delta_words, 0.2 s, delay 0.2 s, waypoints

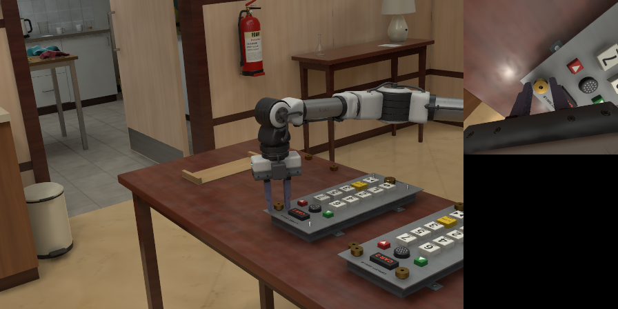R 70 534 1264, 1 100 0, 99 -1 12, 32. Base. Camera 585, -2 30 95, 100 8 0

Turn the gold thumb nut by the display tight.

R left 1 away 1 ccw 54 B500500500
